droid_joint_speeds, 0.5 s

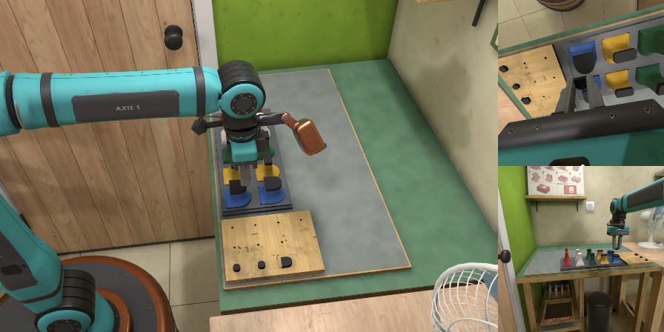R joints -7 -11 108 0 83 6, 540 59 108, 0 -1 -100, -2 100 -1, 20. Base. Camera 520 -623 823, 3 70 -71, 100 -8 -4

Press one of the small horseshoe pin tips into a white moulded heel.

[-0.45, 0.06, -0.11, 0.00, 0.05, 0.45, 1.00, 0.000, 0.000, 0.000]
